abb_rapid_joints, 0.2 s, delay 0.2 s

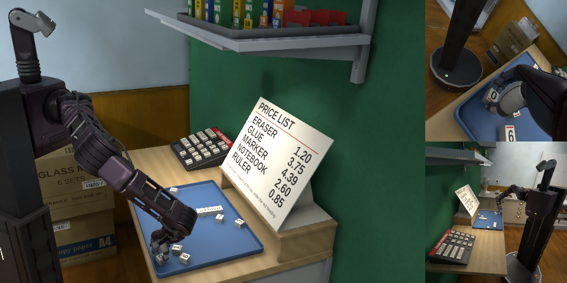R joints 88 127 -134 76 137 -73 -141, 7 -508 23, 0 1 -100, 39 92 0, 22, tips 13 22 104, 20 57 105, 5 57 105, -8 34 54, -18 33 49. Torso joints 698. Base. Camera -661 -1048 758, 80 45 -40, 49 -87 1
MoveAbsJ [88.0,126.9,-133.8,76.0,136.5,-72.8,-141.0], vmax, fine, tool0;
g_MoveTo 22.4;
Set_thumb [12.7,22.2,104.3];
Set_index [19.8,57.4,105.4];
Set_middle [5.5,57.0,105.3];
Set_ring [-8.0,33.6,54.2];
Set_little [-17.8,32.7,49.1];
Set_torso [698.3];
Set_base [0.0,0.0,0.0];

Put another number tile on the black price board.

MoveAbsJ [83.0,128.5,-127.2,80.2,137.1,-73.5,-137.1], vmax, fine, tool0;
g_MoveTo 6.6;
Set_thumb [13.7,35.2,100.3];
Set_index [18.8,50.4,103.4];
Set_middle [4.5,49.0,102.3];
Set_ring [-8.0,33.6,51.0];
Set_little [-16.9,33.7,46.3];
Set_base [0.1,0.1,0.0];
